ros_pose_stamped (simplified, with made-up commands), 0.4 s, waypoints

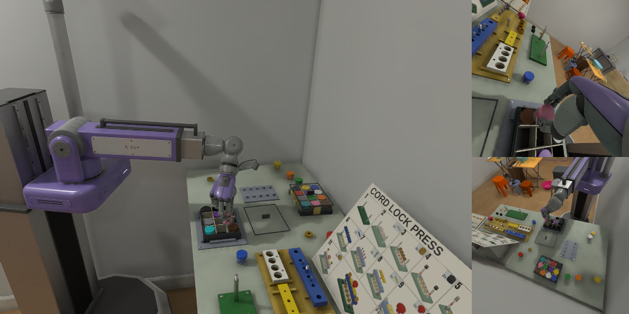R 575 -26 900, 1 0 -100, -17 -99 0, 28, tips 15 23 122, 24 65 123, 7 67 123, -8 28 65, -17 31 57. Base. Camera 712 -907 1539, -11 90 -43, 99 13 1
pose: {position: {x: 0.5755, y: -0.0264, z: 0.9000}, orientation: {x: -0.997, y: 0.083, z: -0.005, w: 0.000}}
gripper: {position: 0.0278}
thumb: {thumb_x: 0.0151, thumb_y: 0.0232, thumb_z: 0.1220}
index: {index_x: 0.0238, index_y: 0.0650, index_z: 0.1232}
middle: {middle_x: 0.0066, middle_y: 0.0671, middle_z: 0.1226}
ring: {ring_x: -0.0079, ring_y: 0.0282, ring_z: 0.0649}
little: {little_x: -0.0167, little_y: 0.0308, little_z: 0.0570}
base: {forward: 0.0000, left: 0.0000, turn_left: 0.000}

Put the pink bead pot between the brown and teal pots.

pose: {position: {x: 0.5562, y: -0.0329, z: 0.8980}, orientation: {x: -0.995, y: 0.105, z: -0.001, w: -0.002}}
gripper: {position: 0.0133}
thumb: {thumb_x: 0.0168, thumb_y: 0.0427, thumb_z: 0.1160}
index: {index_x: 0.0219, index_y: 0.0531, index_z: 0.1204}
middle: {middle_x: 0.0062, middle_y: 0.0559, middle_z: 0.1187}
ring: {ring_x: -0.0081, ring_y: 0.0283, ring_z: 0.0630}
little: {little_x: -0.0162, little_y: 0.0309, little_z: 0.0578}
base: {forward: 0.0005, left: 0.0008, turn_left: 0.000}
